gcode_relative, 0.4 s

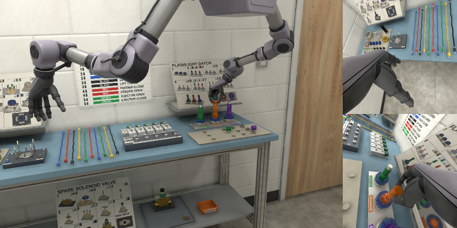R 348 -472 1009, 1 3 -100, 95 32 2, 13, tips 15 27 124, 22 65 125, 5 45 63, -12 43 55, -28 40 51. L 492 451 1140, -37 -5 -93, -93 -7 37, 96, tips 15 12 123, 26 -105 124, 5 -106 125, -16 -106 122, -40 -102 103. Base. Camera -441 945 1402, 60 -75 -28, -79 -61 -3

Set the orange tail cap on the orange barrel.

T1 G91 G1 X-1.6 Y-0.1 Z-0.3 A-0.4 B-0.3 C-34.5 S0.0
